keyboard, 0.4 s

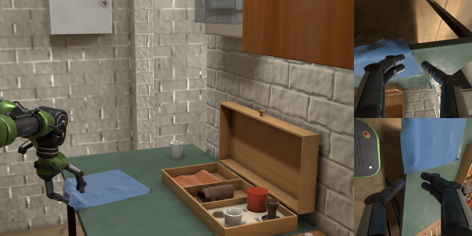R -311 527 1293, 42 86 29, 71 -51 48, 34, tips 0 -26 146, 12 24 147, -12 25 147. L -415 525 1554, 45 86 22, -20 -14 97, 34, tips 0 26 146, 12 -25 147, -12 -25 146. Base. Camera 586, 0 23 97, 100 0 0

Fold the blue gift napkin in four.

R> d2 r8 w5 k1 e5 j3 z3 L> d7 r11 w9 k6 q13 l3 z2
